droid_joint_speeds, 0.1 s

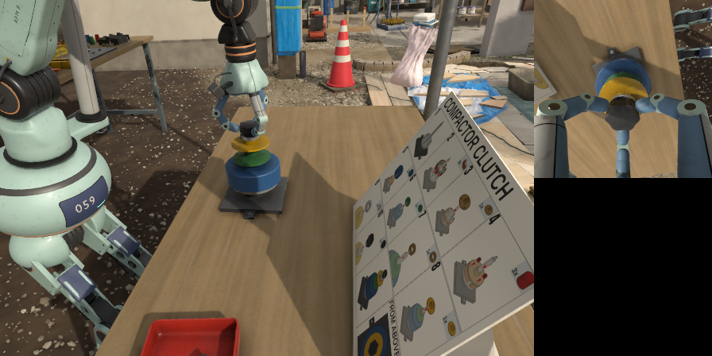R joints -13 20 90 -3 59 -130, 492 115 170, 1 0 -100, -81 59 -1, 40, tips 0 -29 133, 24 14 133, -24 14 134. Torso joints 216. Base. Camera 837 -500 480, -38 76 -52, 91 42 -6

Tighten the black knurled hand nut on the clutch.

[0.00, 0.00, 0.00, 0.00, 0.00, 0.00, 0.77, 0.000, 0.027, -0.015, -0.053, -0.034, -0.041, 0.053, -0.031, -0.044, 0.000, 0.000, 0.000, 0.00]
